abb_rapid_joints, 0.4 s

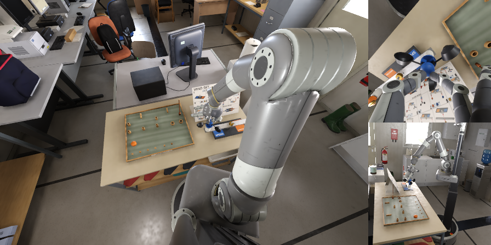R joints -17 22 2 125 -21 29 -56, 510 121 222, 17 -4 -98, 21 98 0, 6, tips 0 -20 176, 30 122 159, 0 10 175, -30 125 157. Torso joints 870. Base. Camera 3 174 925, 52 14 -84, 25 -97 0
MoveAbsJ [-16.6,21.5,1.5,125.4,-20.7,29.2,-55.9], vmax, fine, tool0;
g_MoveTo 6.4;
Set_thumb [0.0,-19.7,175.7];
Set_index [30.3,122.4,159.1];
Set_middle [0.0,10.0,175.1];
Set_ring [-30.3,124.6,156.9];
Set_torso [870.3];
Set_base [0.0,0.0,0.0];

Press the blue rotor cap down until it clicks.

MoveAbsJ [-16.2,21.6,1.6,125.8,-20.6,29.2,-56.2], vmax, fine, tool0;
g_MoveTo 4.3;
Set_thumb [0.0,-15.3,174.1];
Set_index [30.3,122.4,158.1];
Set_middle [0.0,8.7,175.9];
Set_ring [-30.3,120.6,159.9];
Set_torso [868.6];
